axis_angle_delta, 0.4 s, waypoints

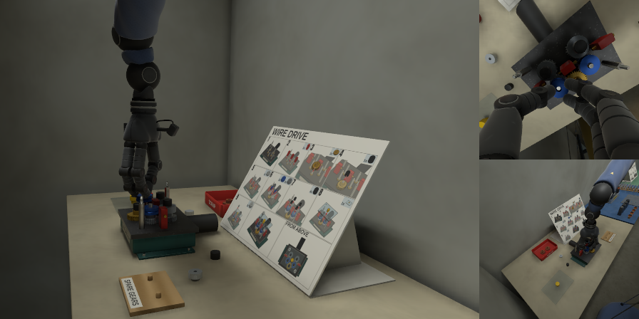R 550 -94 117, 0 0 -100, -67 -74 0, 13, tips 0 -17 176, 15 18 178, -15 18 178. Camera 340 -1029 323, 44 89 -14, 90 -44 3

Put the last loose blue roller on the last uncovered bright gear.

position: 0.0 0.0 -1.3; gripper: 0.0; thumb: 0.0 1.1 -0.4; index: 0.0 -0.9 -0.3; middle: 0.0 -1.0 -0.4
